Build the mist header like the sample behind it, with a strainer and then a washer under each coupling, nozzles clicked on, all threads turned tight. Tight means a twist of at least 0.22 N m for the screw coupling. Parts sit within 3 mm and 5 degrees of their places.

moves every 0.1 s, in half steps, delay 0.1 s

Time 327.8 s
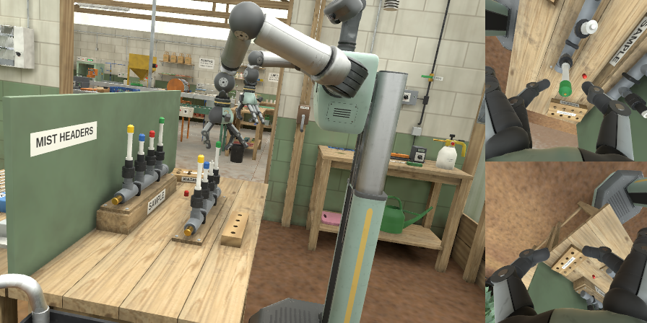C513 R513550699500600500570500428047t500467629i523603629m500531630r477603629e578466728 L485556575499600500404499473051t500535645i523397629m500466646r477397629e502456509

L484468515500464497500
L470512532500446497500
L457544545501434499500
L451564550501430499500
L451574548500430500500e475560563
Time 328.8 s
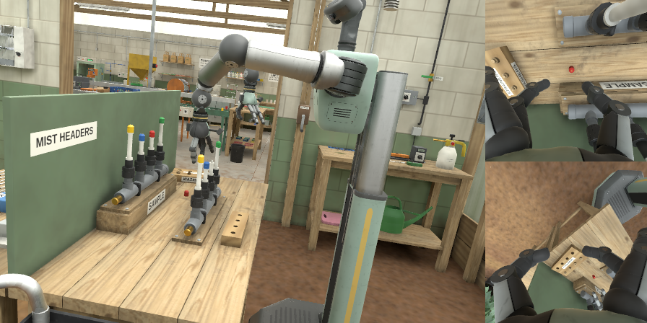C513 R513550699500600500570500428047t500467629i523603629m500531630r477603629e578466728 L463584593501600503486503401051t500535645i523397629m500466646r477397629e494482531

L478580474501472501500
L489568477501488501500
L497560486
L501552496
L503546497
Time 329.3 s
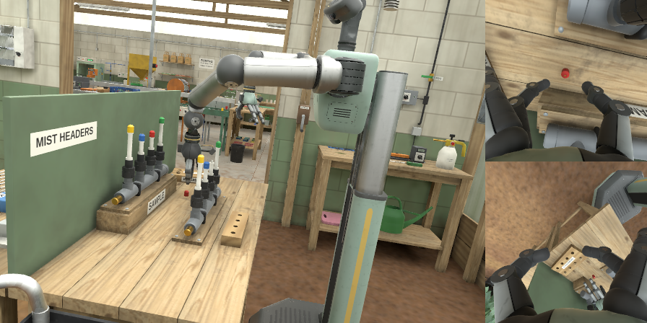C513 R513550698500600500570500428047t500467629i523603629m500531630r477603629e578466728 L459603589500600503499503400051t500535645i523397629m500466646r477397629e494495532

L503526497
L503508497
hold
hold
hold
hold
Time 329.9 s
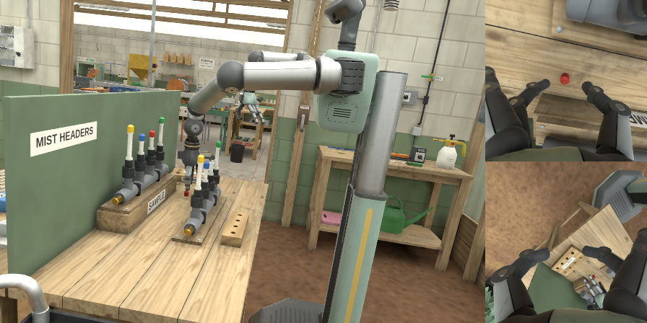C513 R513550699500600500570500428047t500467629i523603629m500531630r477603629e578466728 L459607589500600503499503400051t500535645i523397629m500466646r477397629e495498533

L501498496
hold
hold
hold
L494500503t500497500m500503500
L487504507t500493500m500506500
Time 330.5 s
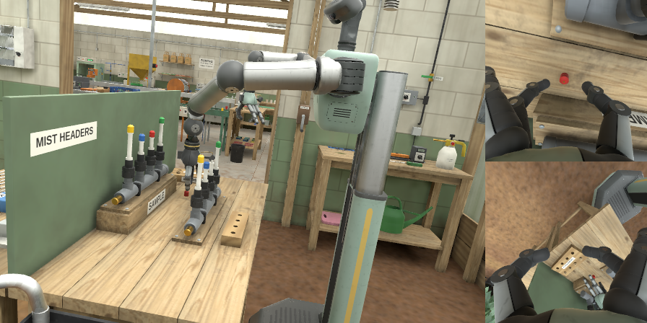C513 R513550699500600500570500428047t500467629i523603629m500531630r477603629e578466728 L459607589500600503499503400051t500535645i523397629m500466646r477397629e495498533

L491520506t500490500m500510500
L499536501500498500500t500497500m500504500
L503536497t500489497i500504504m500516496r500504503e504520521
L503524497t500498500i500500499m500501500r500500499
L503510497t500499500i500500499r500499499
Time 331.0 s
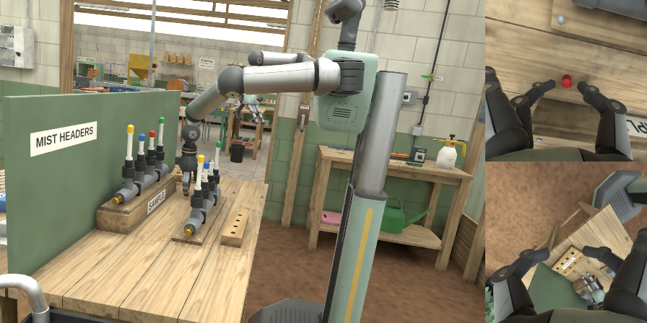C513 R513550699500600500570500428047t500467629i523603629m500531630r477603629e578466728 L457614590500600503500503400027t500525644i523399631m500480644r477400631e496502538

Lt500492498i500501501m500510497r500500501
Lt500500501i500498499m500499501r500499499
L501498499t500495499i500500501m500507499r500501501
Lt500502501i500499499m500496502r500499499
L501500499500502500500t500498501m500501502
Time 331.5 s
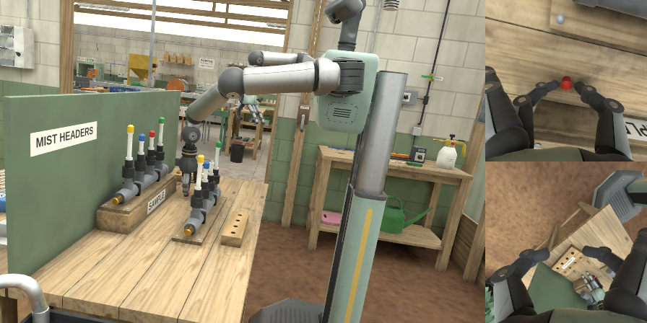C513 R513550699500600500570500428047t500467629i523603629m500531630r477603629e578466728 L457614590500600503500503400022t500522644i523398630m500482645r477401632e496502538

L501500499t500497501m500502502r500497497
L501498499501504501500
Lt500496500m500506500
L501498499500504500500t500495500
Lt500498500m500502499
